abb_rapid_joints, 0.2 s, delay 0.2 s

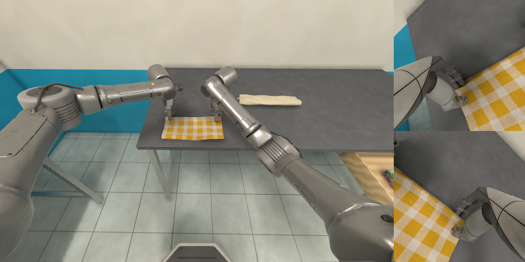R joints 51 12 -29 75 28 -99 39, 720 -94 836, -38 0 -93, 93 0 -38, 27, tips 15 29 134, 25 72 135, 7 73 135, -11 73 131. L joints 72 38 -77 81 68 -71 61, 732 134 836, -37 0 -93, -93 -1 37, 27, tips 15 -29 134, 25 -73 136, 6 -72 135, -11 -73 132. Torso joints 690. Base. Head 0 48. Camera 136 1 1387, 67 0 -75, 0 -100 0
T_ROB_R: MoveAbsJ [51.2,12.4,-28.9,75.1,27.9,-99.1,38.7], vmax, fine, tool0;
T_ROB_R: g_MoveTo 27.4;
T_ROB_R: Set_thumb [15.0,28.9,134.1];
T_ROB_R: Set_index [24.9,72.4,134.9];
T_ROB_R: Set_middle [6.6,72.6,135.0];
T_ROB_R: Set_ring [-11.3,73.1,131.5];
T_ROB_L: MoveAbsJ [72.3,38.2,-77.4,80.7,68.3,-70.8,60.8], vmax, fine, tool0;
T_ROB_L: g_MoveTo 27.0;
T_ROB_L: Set_thumb [15.0,-29.3,134.3];
T_ROB_L: Set_index [24.7,-72.5,135.5];
T_ROB_L: Set_middle [6.3,-72.4,135.1];
T_ROB_L: Set_ring [-11.1,-72.9,131.7];
Set_torso [690.0];
Set_base [0.0,0.0,0.0];
Set_head [-0.1,48.0];

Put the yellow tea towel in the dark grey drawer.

T_ROB_R: MoveAbsJ [52.9,12.4,-28.5,73.4,28.5,-99.0,38.2], vmax, fine, tool0;
T_ROB_R: g_MoveTo 40.2;
T_ROB_R: Set_thumb [13.6,21.6,134.1];
T_ROB_R: Set_index [24.9,79.9,134.9];
T_ROB_R: Set_middle [6.6,80.2,135.0];
T_ROB_R: Set_ring [-11.3,80.5,131.5];
T_ROB_L: MoveAbsJ [73.2,37.8,-76.9,79.1,69.3,-71.3,59.5], vmax, fine, tool0;
T_ROB_L: g_MoveTo 37.9;
T_ROB_L: Set_thumb [13.7,-22.5,134.3];
T_ROB_L: Set_index [24.7,-78.3,135.5];
T_ROB_L: Set_middle [6.3,-79.3,135.1];
T_ROB_L: Set_ring [-11.2,-79.7,131.8];
Set_base [-0.3,0.0,0.0];
